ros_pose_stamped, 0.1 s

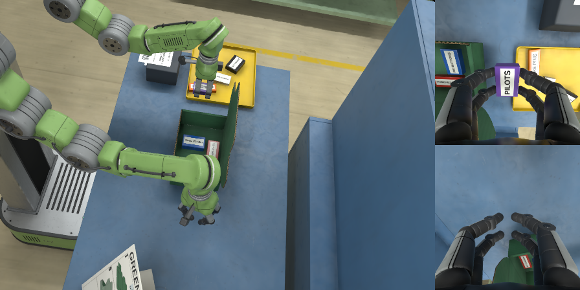R 602 -305 951, 8 0 -100, -94 33 -8, 12, tips 19 -14 146, 18 14 146, -18 15 146, -18 -14 146. L 555 146 936, 0 0 -100, -3 100 0, 34, tips 19 25 146, 18 -26 146, -18 -25 146, -18 25 146. Base. Camera 553 -748 2064, 6 52 -85, 98 11 13
right_pose: {position: {x: 0.6021, y: -0.3051, z: 0.9508}, orientation: {x: -0.580, y: 0.814, z: -0.024, w: 0.034}}
right_gripper: {position: 0.0123}
right_thumb: {thumb_x: 0.0187, thumb_y: -0.0141, thumb_z: 0.1463}
right_index: {index_x: 0.0184, index_y: 0.0143, index_z: 0.1464}
right_middle: {middle_x: -0.0184, middle_y: 0.0145, middle_z: 0.1462}
right_ring: {ring_x: -0.0184, ring_y: -0.0142, ring_z: 0.1463}
left_pose: {position: {x: 0.5552, y: 0.1461, z: 0.9356}, orientation: {x: 0.017, y: -1.000, z: -0.002, w: 0.001}}
left_gripper: {position: 0.0345}
left_thumb: {thumb_x: 0.0187, thumb_y: 0.0246, thumb_z: 0.1460}
left_index: {index_x: 0.0184, index_y: -0.0259, index_z: 0.1462}
left_middle: {middle_x: -0.0184, middle_y: -0.0253, middle_z: 0.1461}
left_ring: {ring_x: -0.0184, ring_y: 0.0252, ring_z: 0.1461}
base: {forward: 0.0000, left: 0.0000, turn_left: 0.000}

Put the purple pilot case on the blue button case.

right_pose: {position: {x: 0.6020, y: -0.3053, z: 0.9508}, orientation: {x: -0.580, y: 0.814, z: -0.024, w: 0.035}}
right_gripper: {position: 0.0127}
right_thumb: {thumb_x: 0.0187, thumb_y: -0.0142, thumb_z: 0.1463}
right_index: {index_x: 0.0184, index_y: 0.0147, index_z: 0.1462}
right_middle: {middle_x: -0.0184, middle_y: 0.0149, middle_z: 0.1463}
right_ring: {ring_x: -0.0184, ring_y: -0.0148, ring_z: 0.1464}
left_pose: {position: {x: 0.5562, y: 0.0862, z: 0.9386}, orientation: {x: 0.013, y: -1.000, z: -0.002, w: 0.002}}
left_gripper: {position: 0.0199}
left_thumb: {thumb_x: 0.0187, thumb_y: 0.0112, thumb_z: 0.1415}
left_index: {index_x: 0.0184, index_y: -0.0058, index_z: 0.1397}
left_middle: {middle_x: -0.0184, middle_y: -0.0068, middle_z: 0.1400}
left_ring: {ring_x: -0.0184, ring_y: 0.0060, ring_z: 0.1396}
base: {forward: -0.0001, left: -0.0001, turn_left: 0.000}
